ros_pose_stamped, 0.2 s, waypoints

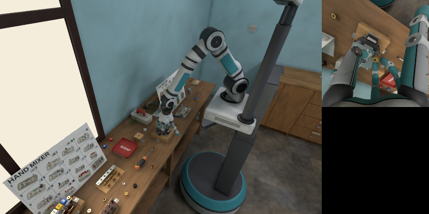R 398 286 122, 10 -9 -99, 42 91 -4, 25, tips 0 -20 147, 109 -36 132, 12 16 146, -12 17 147, -110 -36 132. Base. Camera -21 1062 958, 40 -69 -60, -86 -51 2
pose: {position: {x: 0.3977, y: 0.2861, z: 0.1215}, orientation: {x: 0.212, y: 0.975, z: -0.034, w: 0.058}}
gripper: {position: 0.0247}
thumb: {thumb_x: 0.0000, thumb_y: -0.0203, thumb_z: 0.1467}
index: {index_x: 0.1093, index_y: -0.0358, index_z: 0.1324}
middle: {middle_x: 0.0122, middle_y: 0.0161, middle_z: 0.1464}
ring: {ring_x: -0.0122, ring_y: 0.0165, ring_z: 0.1467}
little: {little_x: -0.1097, little_y: -0.0355, little_z: 0.1321}
base: {forward: 0.0000, left: 0.0000, turn_left: 0.000}

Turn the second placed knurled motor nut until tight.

pose: {position: {x: 0.3983, y: 0.2870, z: 0.1215}, orientation: {x: 0.005, y: 0.998, z: -0.018, w: 0.065}}
gripper: {position: 0.0222}
thumb: {thumb_x: 0.0000, thumb_y: -0.0183, thumb_z: 0.1467}
index: {index_x: 0.1129, index_y: -0.0361, index_z: 0.1298}
middle: {middle_x: 0.0120, middle_y: 0.0160, middle_z: 0.1467}
ring: {ring_x: -0.0112, ring_y: 0.0145, ring_z: 0.1467}
little: {little_x: -0.1121, little_y: -0.0367, little_z: 0.1297}
